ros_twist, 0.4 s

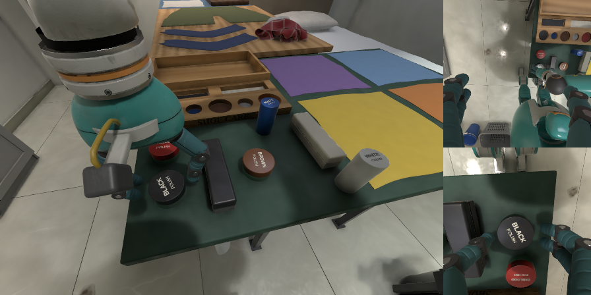R 325 38 834, 0 0 -100, -1 100 0, 64, tips 0 -41 146, 12 40 147, -12 40 147. L 400 182 1254, 0 0 -100, 0 -100 0, 126, tips 0 75 145, 12 -74 147, -12 -74 147. Base. Head -12 48. Camera 185 -16 1042, 65 -14 -74, -21 -98 0

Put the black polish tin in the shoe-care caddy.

right_twist: {linear: {x: 0.001, y: 0.000, z: -0.019}, angular: {x: 0.00, y: 0.00, z: 0.00}}
right_gripper: {position: 0.063}
right_thumb: {thumb_x: 0.000, thumb_y: 0.005, thumb_z: 0.000}
right_index: {index_x: 0.000, index_y: -0.006, index_z: -0.001}
right_middle: {middle_x: 0.000, middle_y: -0.006, middle_z: -0.001}
left_twist: {linear: {x: 0.000, y: 0.000, z: 0.000}, angular: {x: 0.00, y: 0.00, z: 0.00}}
left_gripper: {position: 0.126}
left_thumb: {thumb_x: 0.000, thumb_y: 0.000, thumb_z: 0.000}
left_index: {index_x: 0.000, index_y: 0.000, index_z: 0.000}
left_middle: {middle_x: 0.000, middle_y: 0.000, middle_z: 0.000}
cmd_vel: {linear: {x: 0.000, y: 0.000}, angular: {z: 0.000}}
head: {pan: 0.00, tilt: 0.00}
